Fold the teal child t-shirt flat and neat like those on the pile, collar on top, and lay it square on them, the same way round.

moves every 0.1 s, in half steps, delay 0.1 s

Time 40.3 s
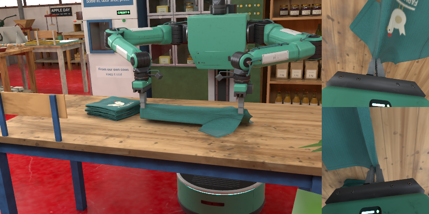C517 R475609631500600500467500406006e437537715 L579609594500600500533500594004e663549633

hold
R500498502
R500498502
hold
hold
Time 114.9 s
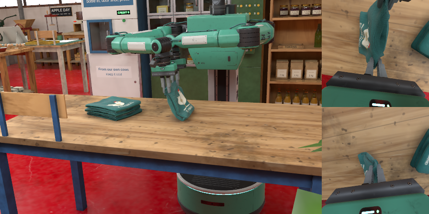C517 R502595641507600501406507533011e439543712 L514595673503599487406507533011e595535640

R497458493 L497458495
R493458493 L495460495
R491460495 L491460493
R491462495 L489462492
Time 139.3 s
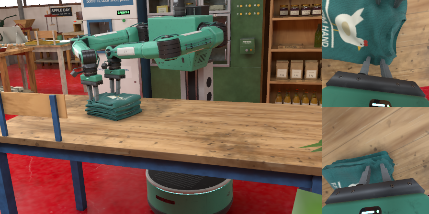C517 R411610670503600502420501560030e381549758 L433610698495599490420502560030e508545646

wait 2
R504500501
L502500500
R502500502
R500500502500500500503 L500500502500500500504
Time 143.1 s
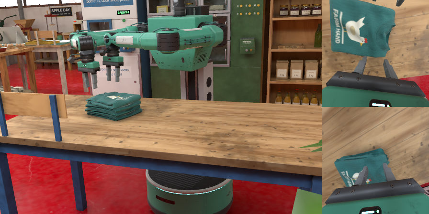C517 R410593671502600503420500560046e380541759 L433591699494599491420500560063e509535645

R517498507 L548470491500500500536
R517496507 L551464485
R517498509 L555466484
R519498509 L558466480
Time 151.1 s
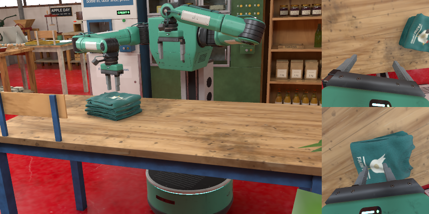C517 R437598668500600500420500560046e386546746 L509560652500600500420500560110e594528623

R509534495
R505538497
R502540498
R502538502
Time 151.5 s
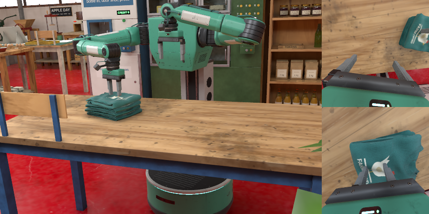C517 R438605667500600500420500560046e387550745 L509560652500600500420500560110e594528623

R500534502
R500524502
R501514504
R499508504
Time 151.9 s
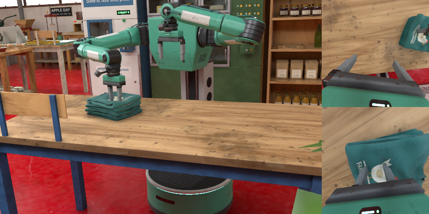C517 R439611667500600499420500560046e388552745 L509560652500600500420500560110e594528623

R499506504
R500504502
hold
hold
R499502504
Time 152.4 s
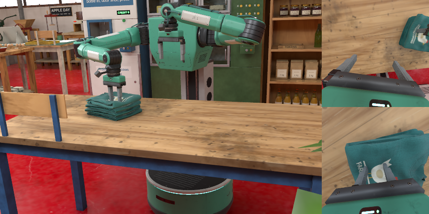C517 R439611667500600500420500560046e388552745 L509560652500600500420500560110e594529623

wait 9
R500486502500502498500
R499472504
R499460504
R501454504
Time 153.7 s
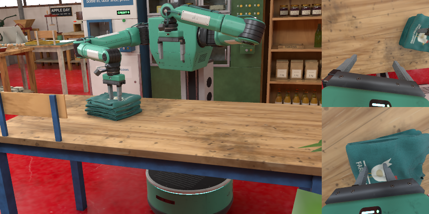C517 R438608667500600500420500560046e387550745 L509560652500600500420500560110e594529623

R500448502
R497446504
R492444511
R485442520500500500540
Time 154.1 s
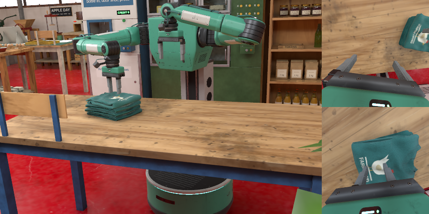C517 R438598667500600500420501560046e387545746 L509560652500600500420500560110e594528623

R478442529500500500540
R472442538502500500540
R465444543500500500528
R463448545
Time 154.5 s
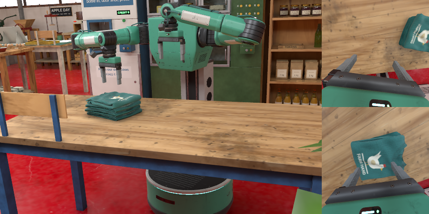C517 R433586673500600500420500560109e383540753 L509560652500600500420500560110e594528623

R461454547
R463458547
R458460550
R458462554
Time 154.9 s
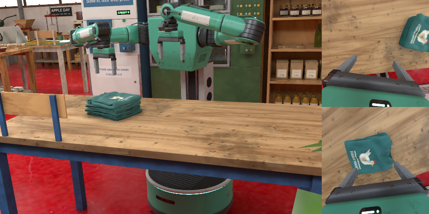C517 R425577682501600499420501560110e379536764 L509560652500600500420500560110e594529623

R453464558
R453466558
R449470559
R451472559e490488565
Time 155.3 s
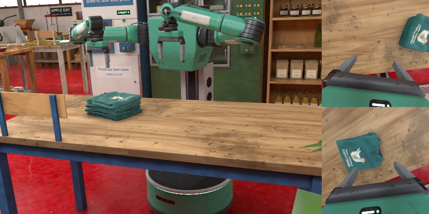C517 R415569694500600499420501560110e375534778 L509560652500600500420500560110e594529623

R451476559
R451478559
R453482558
R455484556
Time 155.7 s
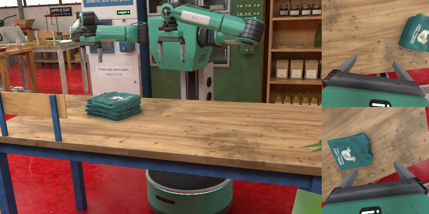C517 R405565706501600499420501560110e374533793 L509560652500600500420500560110e594529623

R456486554
R458486552
R458488550
R460490549
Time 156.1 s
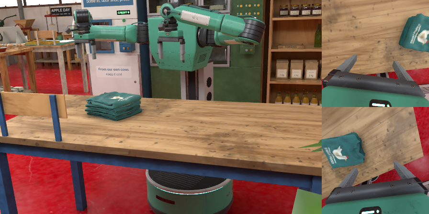C517 R395562717501600499420501560110e374534806 L509560652500600500420500560110e594529623

R463492545
R465492543
R468492540
R470494538
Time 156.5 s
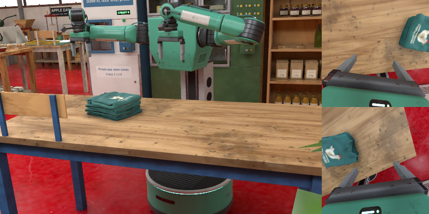C517 R387561726501600499420501560110e376535815 L509560652500600500420500560110e594529623

R473496534
R478496529
R487498518
R497498508
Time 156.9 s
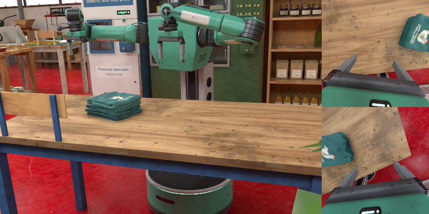C517 R382560733501600499420501560110e377536821 L509560652500600500420500560110e594529623

hold
hold
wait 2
R504498499
hold
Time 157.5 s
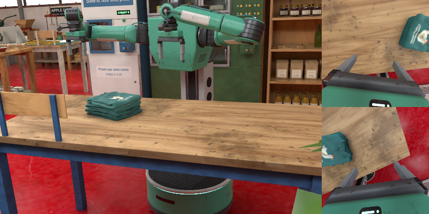C517 R382560733501600500420501560110e377536821 L509560652500600500420500560110e594529623

hold
hold
hold
hold
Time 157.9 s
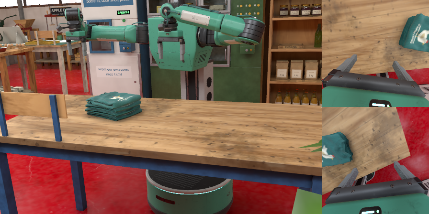C517 R382560733501600500420501560110e377536821 L509560652500600500420500560110e594529623

hold
hold
hold
hold
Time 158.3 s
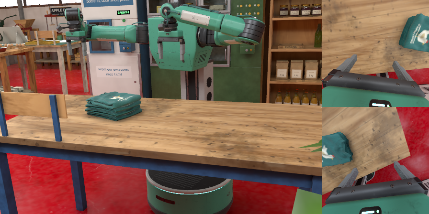C517 R382560733501600500420501560110e377536821 L509560652500600500420500560110e594529623

done
